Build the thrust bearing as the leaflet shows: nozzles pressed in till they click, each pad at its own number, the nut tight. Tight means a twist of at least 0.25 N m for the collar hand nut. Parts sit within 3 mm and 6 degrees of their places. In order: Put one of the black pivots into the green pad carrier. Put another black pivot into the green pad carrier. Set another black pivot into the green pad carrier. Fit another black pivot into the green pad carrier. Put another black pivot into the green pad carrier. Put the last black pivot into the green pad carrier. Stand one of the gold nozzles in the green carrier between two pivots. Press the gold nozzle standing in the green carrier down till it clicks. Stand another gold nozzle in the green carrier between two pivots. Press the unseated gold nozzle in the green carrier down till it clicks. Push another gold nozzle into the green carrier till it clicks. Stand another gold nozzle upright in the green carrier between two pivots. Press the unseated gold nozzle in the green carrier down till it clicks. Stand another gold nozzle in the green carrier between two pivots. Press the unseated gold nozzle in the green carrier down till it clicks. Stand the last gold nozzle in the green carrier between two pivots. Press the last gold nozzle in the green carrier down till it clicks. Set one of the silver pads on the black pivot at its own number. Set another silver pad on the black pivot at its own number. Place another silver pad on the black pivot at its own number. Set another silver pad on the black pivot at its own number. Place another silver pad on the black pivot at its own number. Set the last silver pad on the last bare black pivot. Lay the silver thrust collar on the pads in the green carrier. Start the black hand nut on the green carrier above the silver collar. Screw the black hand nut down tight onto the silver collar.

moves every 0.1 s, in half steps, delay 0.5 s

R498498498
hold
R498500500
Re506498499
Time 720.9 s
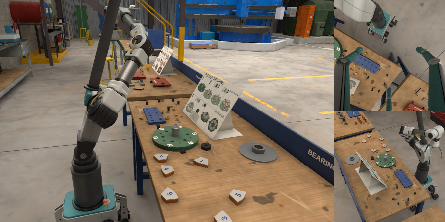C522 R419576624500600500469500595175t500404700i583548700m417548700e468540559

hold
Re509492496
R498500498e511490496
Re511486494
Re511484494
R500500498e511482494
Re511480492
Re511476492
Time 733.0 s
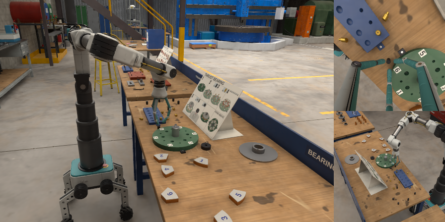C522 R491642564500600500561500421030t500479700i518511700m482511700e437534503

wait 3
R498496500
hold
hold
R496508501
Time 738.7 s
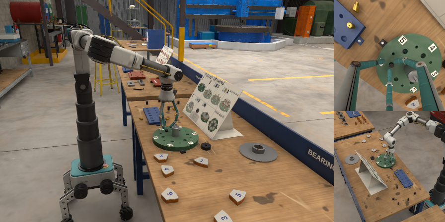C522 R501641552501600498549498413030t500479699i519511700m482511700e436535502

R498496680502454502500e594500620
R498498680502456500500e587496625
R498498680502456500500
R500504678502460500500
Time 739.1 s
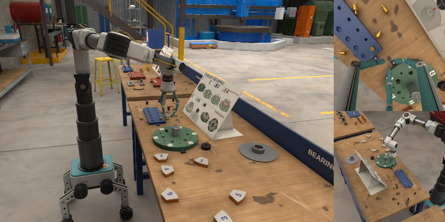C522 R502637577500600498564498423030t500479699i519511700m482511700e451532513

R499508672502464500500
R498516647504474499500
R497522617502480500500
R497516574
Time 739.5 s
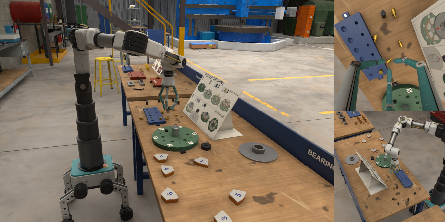C522 R502637605500600499580499441030t500479699i519511700m482511700e466532531

R498510539502494500500
hold
hold
hold
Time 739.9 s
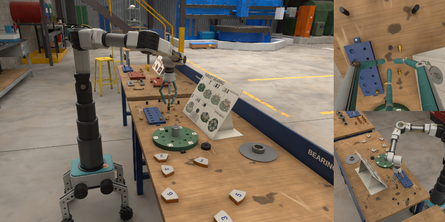C522 R503639631500600499591500458030t500479699i519511700m482511700e477533553

R498512500
R498528500
R498542500e502518510
R498544500t500502500i498499500m503498500
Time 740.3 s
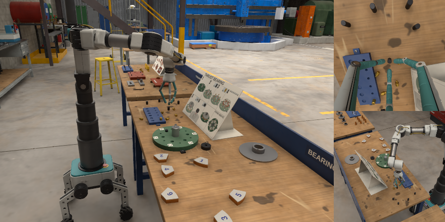C522 R503641641500600500593500462030t500479699i519511700m482511700e479536561

R498534500t500504500i496497500m505497500
hold
Rt500504501i496497500m505497500
Rt500504501i495498500m505497500
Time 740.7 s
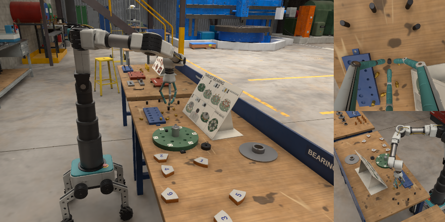C522 R503643641500600500593500462030t500479699i519511700m482511700e479537561

Rt500504500i495498500m505497500
Rt500506500i495498500m505497500
Rt500502500i499500500m501500500
Rt500507498i492495497m509495497
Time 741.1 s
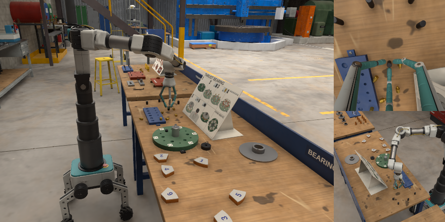C522 R503649641500600500593500462022t500482699i515509700m486508700e480539563

Rt500512495i484490493m516490492
Rt500517493i478487490m522487489
R498492498
R500468490500504500500
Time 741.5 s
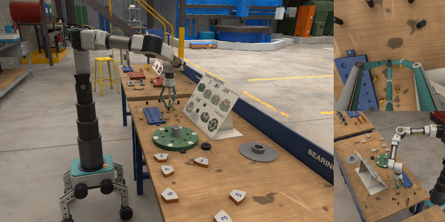C522 R503649641500600500593500462013t500486700i511507700m490506700e480539563

R502444471500510500500t500515494
R509430433500522500500
R515432393500534500500
R520448359500546500500
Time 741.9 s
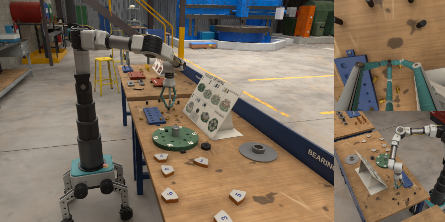C522 R503649641500600500593500462010t500488699i511506700m492505699e480539563

R522468340500554500500e442482367
R525484332500560500500e438490376
R524494330498566500500
R524498328498568500500
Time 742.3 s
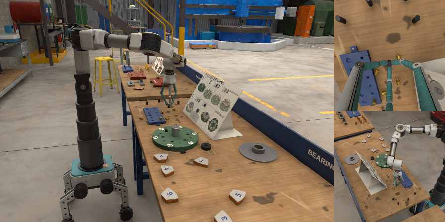C522 R504642635500600500590500456010t500488699i511507700m492506699e479536558

R524498328498568500500
R526498327498566500500
R526498327498564500500
R524502330498558500500e427506425
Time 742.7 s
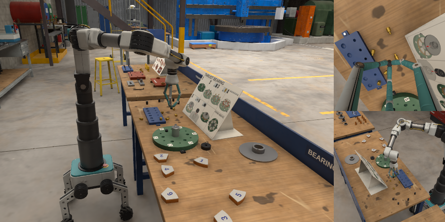C522 R508637610500600501574500433010t500488699i511507700m492506699e471532538

R522508336500552500500e434508438
R518514359500540498500e447504452
R514520389498530498500t500514495i478487489
R510516429
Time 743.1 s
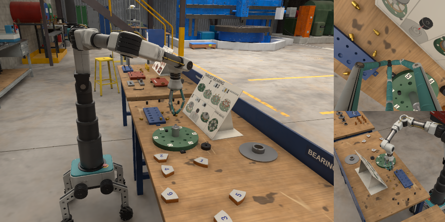C522 R512637583500600500545500411010t500488699i511507700m492506699e459533521

hold
Ri479488490
hold
R496496501500500500500
